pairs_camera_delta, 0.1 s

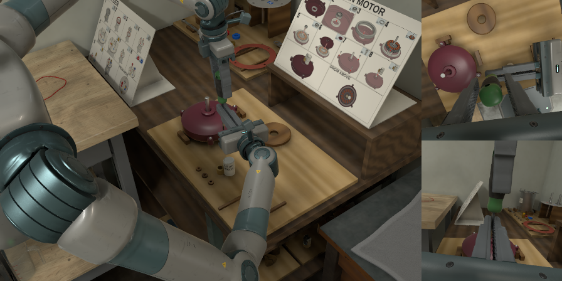R 33 -93 1395, -39 -59 71, 92 -29 26, 5. L 34 -146 1346, 14 73 67, 38 58 -72, 50. Base. Camera 1055, -8 -75 -66

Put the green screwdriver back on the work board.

R: position x=+0 y=+1 z=+0 rotation rx=-6.3 ry=-9.3 rz=+11.4 grip=-5 | L: position x=+24 y=-8 z=+7 rotation rx=+3.8 ry=+5.4 rz=-7.3 | base forward=+0 left=+0 turn_left=+0.0
